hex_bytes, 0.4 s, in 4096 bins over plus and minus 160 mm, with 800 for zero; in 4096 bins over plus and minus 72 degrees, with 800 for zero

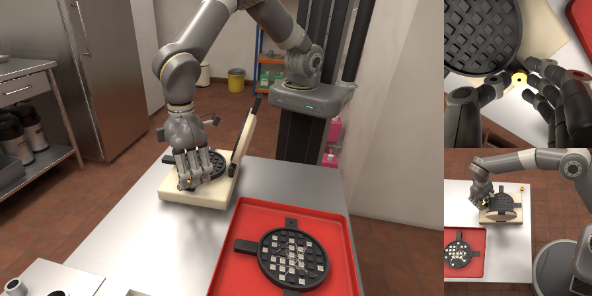R -90 411 545, 3 100 -4, 50 -5 -87, 23, tips 0 -22 175, 30 19 177, 0 24 179, -30 18 177. Base. Camera 497, 0 51 86, 100 0 0

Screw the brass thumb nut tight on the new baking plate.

8128058017FA7BFCCFF2580080D8048007F18038008008008007F3801800800800
